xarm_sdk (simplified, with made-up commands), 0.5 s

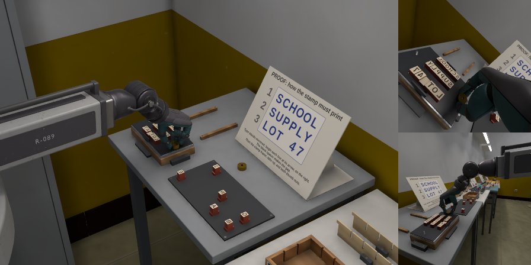R 611 195 54, -1 2 -100, 96 30 -1, 18, tips 15 30 122, 24 62 123, 6 65 122, -8 28 66, -17 31 57. Base. Camera 175 -1033 963, 32 76 -56, 91 -41 -4
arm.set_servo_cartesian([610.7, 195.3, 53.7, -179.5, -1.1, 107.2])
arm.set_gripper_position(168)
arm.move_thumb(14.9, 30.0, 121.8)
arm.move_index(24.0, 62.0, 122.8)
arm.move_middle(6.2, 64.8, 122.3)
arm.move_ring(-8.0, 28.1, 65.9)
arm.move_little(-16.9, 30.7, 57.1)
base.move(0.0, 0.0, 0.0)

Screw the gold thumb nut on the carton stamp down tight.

arm.set_servo_cartesian([613.8, 195.4, 52.5, -179.8, 0.0, 42.6])
arm.set_gripper_position(29)
arm.move_thumb(17.4, 40.4, 118.9)
arm.move_index(22.8, 56.2, 121.7)
arm.move_middle(6.1, 61.4, 121.2)
arm.move_ring(-8.0, 29.3, 62.5)
arm.move_little(-16.5, 30.9, 57.4)
base.move(0.2, 0.0, 0.0)
